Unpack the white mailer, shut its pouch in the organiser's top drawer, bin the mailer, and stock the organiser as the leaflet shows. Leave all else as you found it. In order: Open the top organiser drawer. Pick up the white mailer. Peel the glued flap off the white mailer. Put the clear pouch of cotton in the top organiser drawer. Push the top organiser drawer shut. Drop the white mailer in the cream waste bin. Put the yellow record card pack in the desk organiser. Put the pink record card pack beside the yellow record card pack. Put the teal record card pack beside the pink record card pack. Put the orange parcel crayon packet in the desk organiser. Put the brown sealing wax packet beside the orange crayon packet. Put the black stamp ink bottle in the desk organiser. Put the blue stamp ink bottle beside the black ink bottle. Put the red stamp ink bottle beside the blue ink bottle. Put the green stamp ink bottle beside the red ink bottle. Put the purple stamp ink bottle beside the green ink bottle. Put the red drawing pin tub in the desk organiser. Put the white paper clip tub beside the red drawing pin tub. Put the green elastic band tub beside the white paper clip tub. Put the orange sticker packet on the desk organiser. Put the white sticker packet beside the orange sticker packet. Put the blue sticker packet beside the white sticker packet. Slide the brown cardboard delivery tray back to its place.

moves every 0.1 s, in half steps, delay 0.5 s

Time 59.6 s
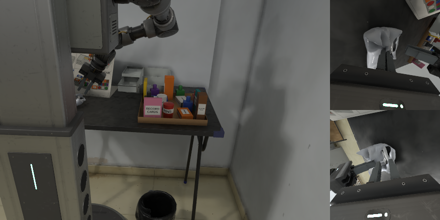C524 R407601517447585495584553508022e502519524 L392606511561579506579439508002e294524494

R488508504499500509506
R476516508498500518510
R470522509498500522500
R473524509499500521500
R481526504499500516500
R490530501500502512500
R500528500500502507500
R509524497
R521516497501500498500
R531508496501500491500e511486505
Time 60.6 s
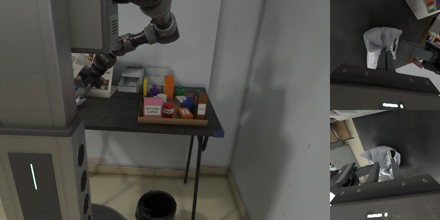C524 R402604519437578493577563507032e504526521 L392606511561579506579439508002e294524494

R535504497500500488500
R534502496500500488500
R524502496
hold
R504502500501500498500
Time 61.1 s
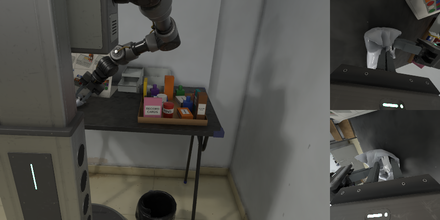C524 R403610519433574494574567507032e506532518 L392606511561579506579439508002e294524494

hold
hold
hold
hold
hold
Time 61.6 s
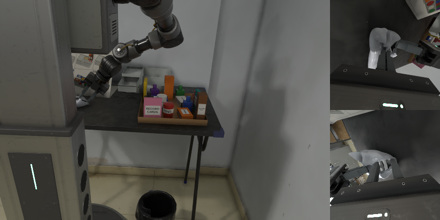C524 R409611518438578494578562507032e508529519 L392606511561579506578439508002e294525494

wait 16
R494502494500500488497
R488504490501500479500
R480506487502500475500
R480510487502500475497
R480512490502500478500
R484512492502500482500
R492508495502500489500
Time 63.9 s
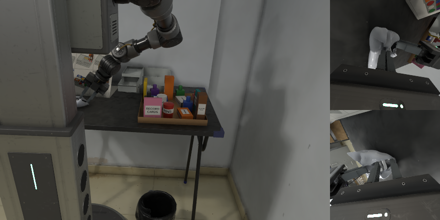C524 R409611517442581495581559507029e507528519 L392606511561579506579439508002e294525494

hold
hold
R500498500500500500503
hold
hold
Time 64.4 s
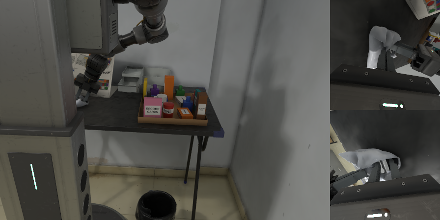C524 R404614515457590496590543508026e492526523 L392606511561579506579439508002e294524494

R500500500500500500497
hold
hold
hold
hold
hold
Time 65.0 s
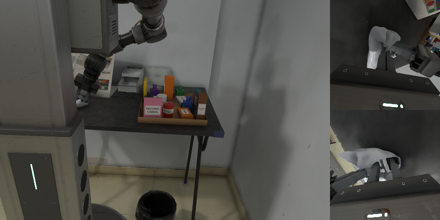C524 R404614515458591496590542508029e490525523 L392606511561579506579439508002e294524494

hold
R500500500500500500503
hold
hold
R500500500500500500497
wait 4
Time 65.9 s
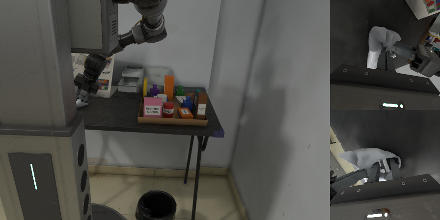C524 R404614515458591496590542508029e490525523 L392606511561579506579439508002e294524494

hold
hold
R500500500500500500503
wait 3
R500500500500500500497
hold
R500500500500500500493
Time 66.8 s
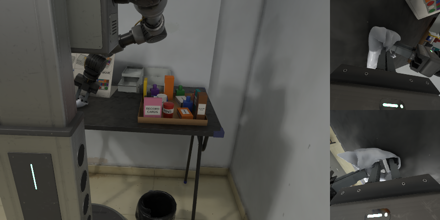C524 R404614515458591496590542508026e490525523 L392606511561579506579439508002e294524494

hold
R498502499500500500493
R497504498
R496504500500500500496
hold
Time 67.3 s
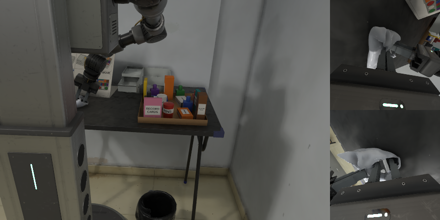C524 R404614515458591496590542508020e490525523 L392606511561579506579439508002e294524494

R500500500500500500497
hold
hold
hold
hold
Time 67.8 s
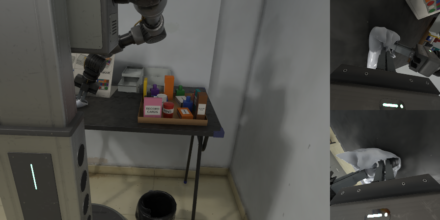C524 R403615515458591496590542508005e489526523 L392606511561579506579439508002e294524494

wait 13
R503500499504490500500
R504498500511480502506
R507496500518470505500
R509494501523460508507
R510496499530450510500e520484506
R509496501535442513500e520482506
R506498499537438512500
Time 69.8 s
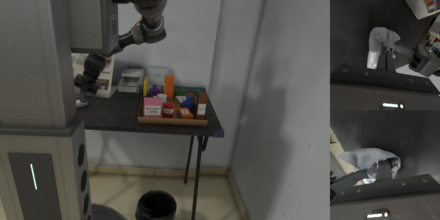C524 R403614515458591496590542510000e489526523 L392606511561579506579439508002e294524494

R504498500537436512500
R503500499537436512500
R502500501539434513500
R500500500539434513500
R500500500537436512500
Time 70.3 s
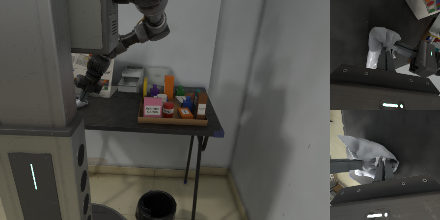C524 R405614515453588499576541550004e493522524 L392606511561579506579439508002e294525494

R501502498534444510500e515506495
R503502499530452510500
R503502499523460508500
R500500500517470506540e507504497
R498500499509482504540
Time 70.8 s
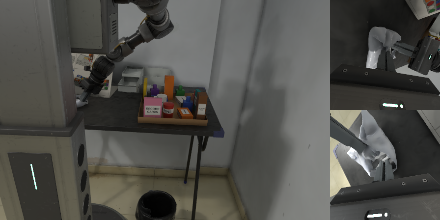C524 R406613515444583499532524592004e496520525 L392606511561579506579439508002e294524494

R499500497503494502540
R500498500502498501540
R502500501500500500540
R503500502501500498540
R503502502501502498540
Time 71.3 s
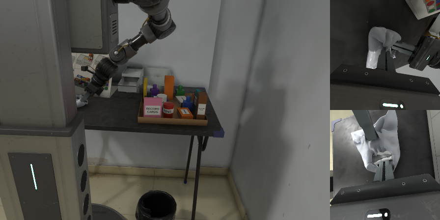C524 R406614515439579495494502600004e498520524 L392606511561579506579439508002e294524494

R506504502501502498529
hold
R509504504499502497500
hold
hold
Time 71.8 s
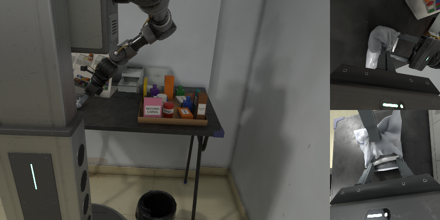C524 R405613515438578494490500600069e499521524 L392606511561579506578438508002e294525494

hold
hold
hold
hold
hold
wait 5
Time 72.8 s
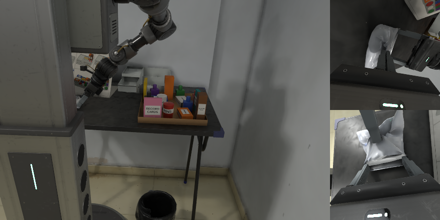C524 R405613514438578494490500599092e499521524 L393606512561579506578438508002e294525494

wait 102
L495502497
L495514497
R507504504 L495528497
R499504502 L496538495e507516497
R488504500 L496538495e507516497
R481502500 L498524496e506510499
R477500499 L496514495e501506498
R477502499
R478502498
R484502499 L501504498
